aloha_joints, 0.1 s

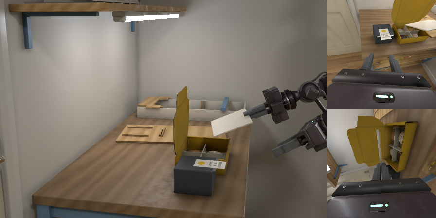R joints -30 -3 -41 111 41 -9 -107, 424 -21 171, 92 0 -38, -38 1 -92, 4. L joints -21 94 -46 125 29 -9 -119, 383 283 161, 74 -35 -58, -43 -90 0, 46. Torso joints 906. Base. Camera 632 1309 509, 5 -97 -23, -100 -5 0
[-0.372, 1.632, -0.808, 2.181, 0.505, -0.158, -2.075, 0.42, -0.525, -0.060, -0.721, 1.944, 0.718, -0.152, -1.868, 0.04, 0.906, 0.000, 0.000, 0.000]

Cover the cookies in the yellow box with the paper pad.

[-0.370, 1.630, -0.806, 2.185, 0.502, -0.164, -2.079, 0.42, -0.525, -0.057, -0.718, 1.947, 0.715, -0.155, -1.864, 0.00, 0.905, -0.006, 0.029, -0.090]
